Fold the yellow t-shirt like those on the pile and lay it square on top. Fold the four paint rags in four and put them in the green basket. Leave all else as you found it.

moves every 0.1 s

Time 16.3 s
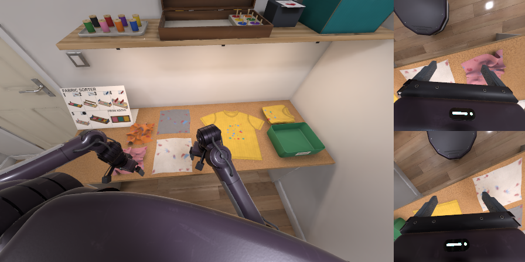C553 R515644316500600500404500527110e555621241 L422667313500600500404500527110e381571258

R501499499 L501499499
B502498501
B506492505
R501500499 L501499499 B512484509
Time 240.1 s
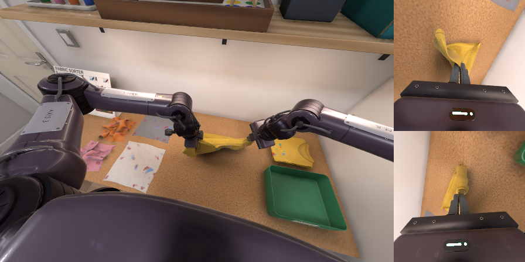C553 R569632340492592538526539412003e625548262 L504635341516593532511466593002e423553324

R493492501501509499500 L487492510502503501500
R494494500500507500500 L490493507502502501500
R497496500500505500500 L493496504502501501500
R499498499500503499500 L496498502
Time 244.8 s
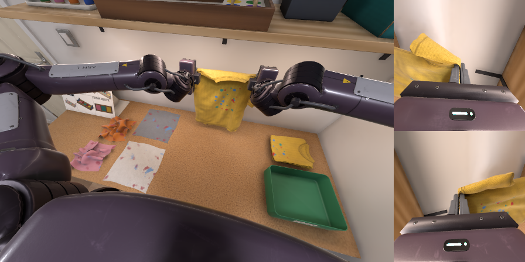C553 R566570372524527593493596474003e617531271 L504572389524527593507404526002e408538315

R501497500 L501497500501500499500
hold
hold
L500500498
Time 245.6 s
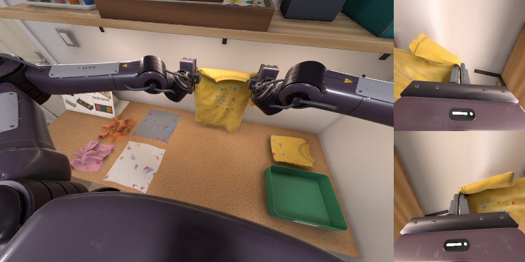C553 R566569373524526594493596475003e617531270 L505572389525526593507403525002e408538315

hold
hold
hold
R500501498 L500501498500500501500
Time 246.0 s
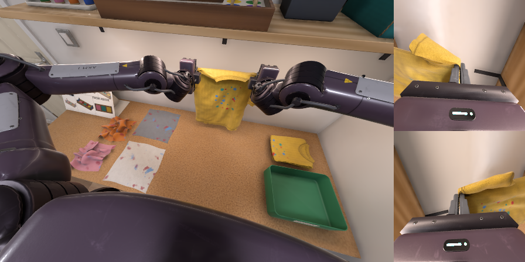C553 R566569373524526594493596475003e617531270 L505572389525526593507403525002e408538315

R500503498499501500500 L500503498
R500508498498501500500 L499507498499500500500
R500511497498500500500 L499511498497500500500
R500514496497500500500 L499514497496500501500
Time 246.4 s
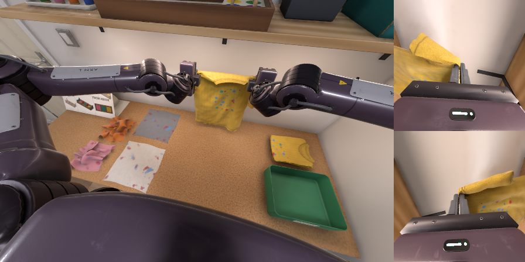C553 R566573372524529593493596472003e617533271 L505575389525529592508404528002e408539315

R499516494496500501500 L499515494496499501500
R498516487495500502500e500506503 L497516487496499502500
R497515481495501501500e498505504 L495516481495500502500
R495514477494501501500 L494515478494500501500
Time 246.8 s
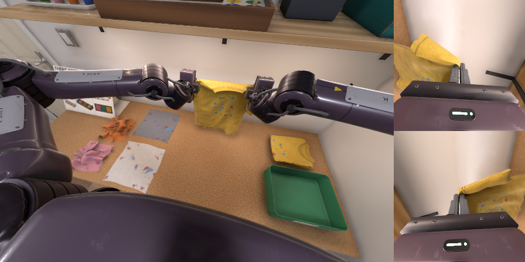C553 R565580368523536590491593465003e617535271 L503583384524536590510407534002e408541315

R494515476494500501500 L493515477494499501500e501503502
R495516478495500501500 L494516478494499502500e503502503
R496517480495501502500 L495516480495500502500e501502502
R496517481494501501500 L496518481495500502500
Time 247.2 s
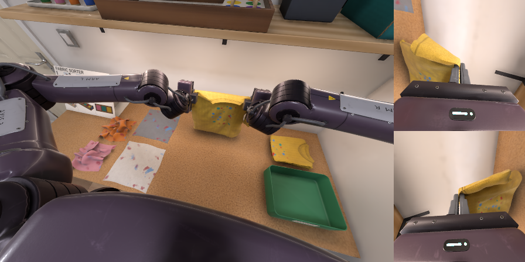C553 R563587360522543588489590459003e617539273 L501589376523543587511410542002e408543315

R496517481494500501500 L495518481495499502500
R495517480495500501500 L495517481494499501500
R496518480495501501500e494498506 L495517481495500501500
R496518481495501501500e492490507 L495518481495500502500
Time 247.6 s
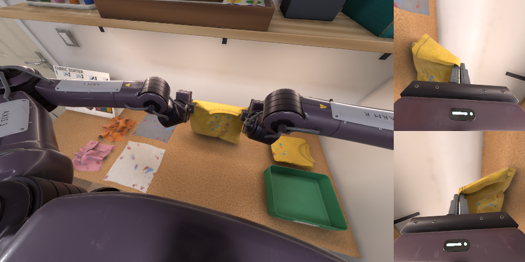C553 R560596350522551583487586450003e615540275 L499598367522551583513414549002e407545315

R495517481495500501500e494489504 L495518481495500502500
R496518481494500501500e493490505 L495518481494500502500
R496518481494500501500e492490506 L495517482495499502500
R496518481495501501500e491489506 L496517482495499501500
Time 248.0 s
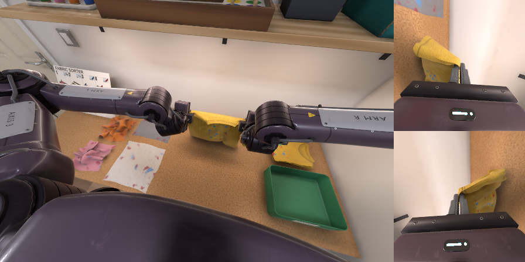C553 R558604343520558579486581444003e612535277 L497606359521558579515418556002e409547316

R496518481495501502500e490491507 L496518482495500501500
R496518481495500501500e490490506 L495518482495500502500
R495517480495500501500e489491507 L495517482495500502500
R496518480495500501500e488492507 L496517482495500501500
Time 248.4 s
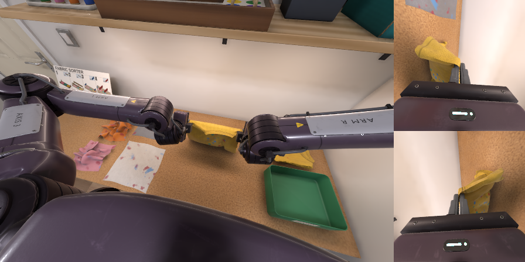C553 R556612335519564574484577438003e607531281 L495615351520564574517423562002e409549317

R496518481495500501500e488492507 L496517483495499501500
R496518481495500501500e488494507 L495518483495499502500
R496518482494501501500e491500507 L496517483495500502500
R496519481494501501500e495506506 L496517482495500501500
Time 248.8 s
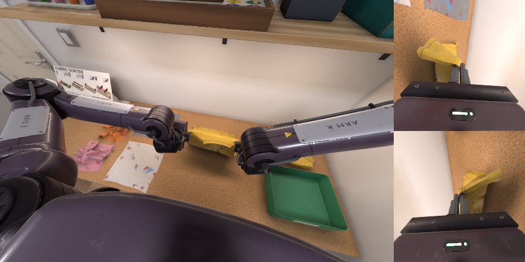C553 R555620328518569570483572433003e602528284 L493622345518569570518428567002e410552317

R496519481495500501500 L496517482496500501500
R496518481496500501500 L496518482496500502500
R496518481495500501500 L496518482495500502500
R496518481495500501500 L496517483495500502500
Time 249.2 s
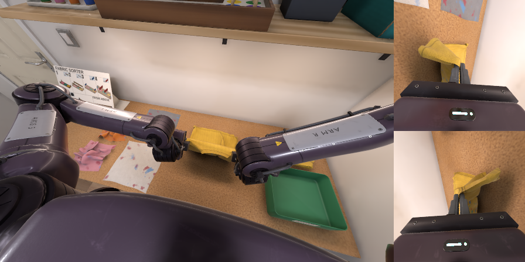C553 R552629320516575564481566427003e600533287 L491631337517575564519434572002e411556317

R496518481495500501500 L496517483495500501500
R496518481495500501500 L496517482495500501500
R496518481495501501500 L495517482495500502500
R496518480495501501500e495510503 L496517482495499502500
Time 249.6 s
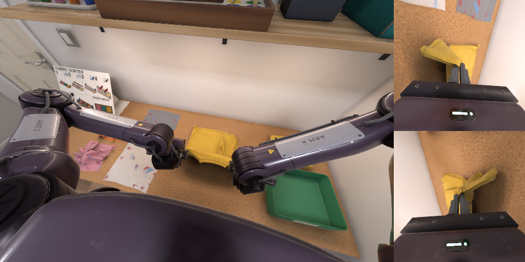C553 R550638312515580558480560423003e598540289 L489639329515580558521440577002e410559316

R496518481494500501500 L496517483495499501500e502504501
R496518481494500501500 L495518482494500501500
R496518480495500502500 L495517482494500502500
R496518481495500502500 L496517482495500502500
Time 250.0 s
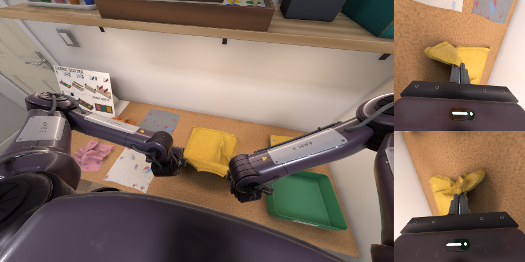C553 R548646304513585552478553418003e596545291 L487647322513585551522447582002e411562316

R496518481494500501500e504518499 L496517482495500502500
R496518481494500501500 L495517482495500502500
R496517481495500501500 L495517482495500501500
R496517480495500501500 L496516482495500501500
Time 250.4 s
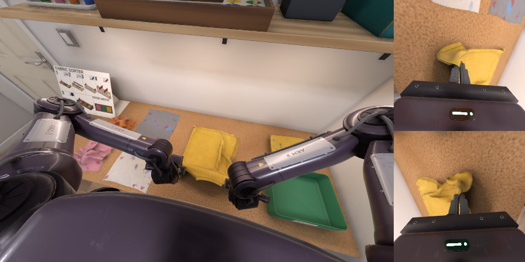C553 R546654296511589544478546414003e596552290 L485655314512589545523454586002e411565315

R496517480495500501500 L495516481494500502500
R496516480494500501500 L495515481494500502500e502505500
R496516480494500502500 L495515481494500501500e502502499
R496514481495500502500 L495514482495500501500
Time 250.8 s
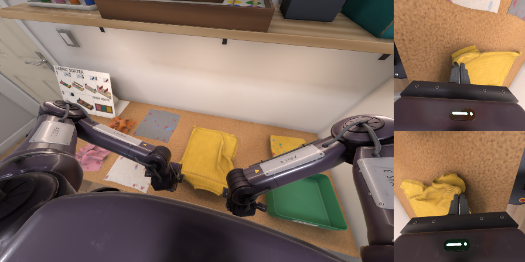C553 R544662288509593537477538410003e596559290 L483662306510593537524462589002e412568315

R496512482495500501500e504514495 L496512484495500502500
R497510485496500501500e506515492 L497509487496500502500
R498508489497500501500e507513492 L497507489497500501500
R499505493498501500500 L498505492
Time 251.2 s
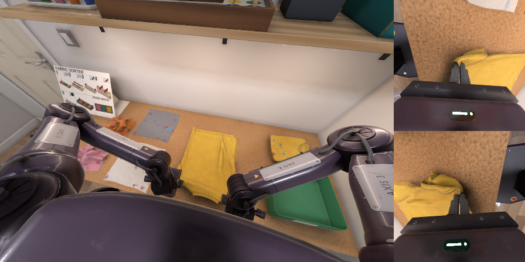C553 R542666281508595531476532408003e598565288 L481666301508595531525468591002e412570315

R499502495 L498502495499499501500
R500500497499500500500
R501500498
L500500499500500500500
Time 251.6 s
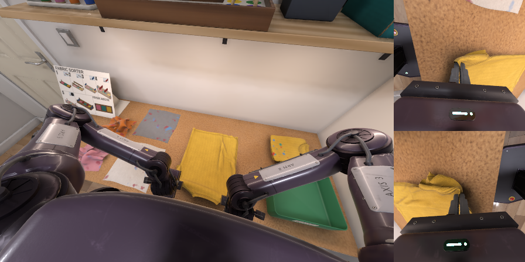C553 R542667280508595530476531408003e598566287 L481667299507595530524469592002e413571315

hold
hold
R500500498 L499501499
R500502498 L499502498
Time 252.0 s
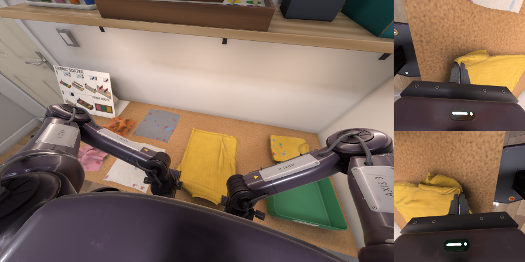C553 R542667280508595530476531408003e598566287 L481667299508595530524469592002e413570315

R500505496e502505497 L499505496
R499507494e504510495 L499507495
R499508494e505512493 L499508494
R500508494500500500510e505511493 L498508494500500500510
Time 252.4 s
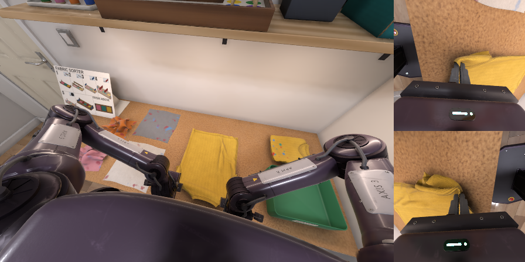C553 R541671279508595530476531408003e599570285 L481670298507595530524469592002e413571315

R500506494500500500505 L499505495500500500505
R500503495500500500519 L499503496500500500519
R500500496 L499500497
R499498497500500500514 L500498498500500500515
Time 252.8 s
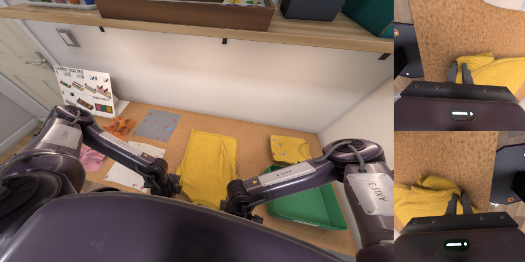C553 R541672277508595530476531408006e599572284 L480672296508595530524469592008e413572315

R499495497499500500500 L500496497499500500500
R499493497498500500523 L499493496498500500523
R499491496498500501500 L500490495498500501500
R499489496498500501500 L500489495498500501500
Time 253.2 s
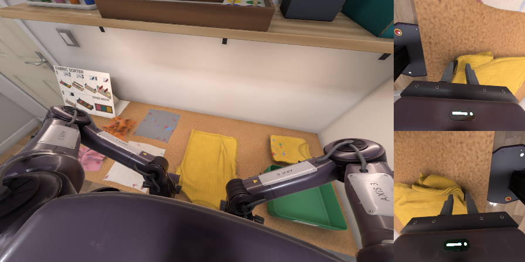C553 R541669276507596528476529407029e600572284 L480669295507596528524472593029e412572314

R500489496498500500500 L499489496498500501500
R500490497 L499490496
R499493497499500500500 L499493497499500500500
R499495497 L500496498
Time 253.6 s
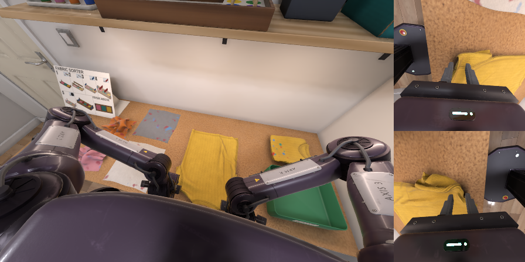C553 R541665275507597525476526407029e600570285 L479665294507597525525474593029e412572314

hold
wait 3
L500499499
R501500499
hold
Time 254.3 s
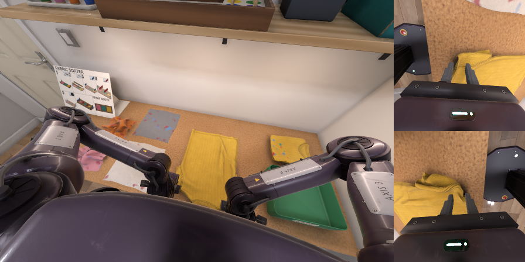C553 R541665275507597525476526407029e600570285 L479665294507597525525474593029e412572314

hold
hold
R501498499500501501500 L500498501500499500500
R502496500500502502503 L499496502499498499503
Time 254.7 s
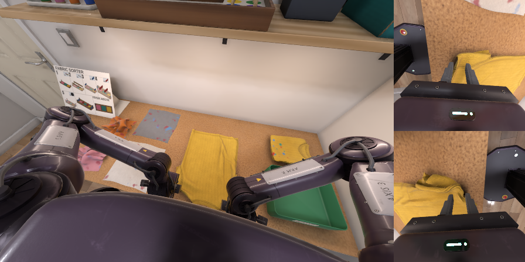C553 R541664275506597525474526407029e601570284 L479664294507597525524474594029e412572314

R505492502500503503500 L497492504498496497500
R507489504500505504504 L495488507498493496504
R510486507499507506500 L494485511497491495500
R513483510499508507506 L492483514496489494506
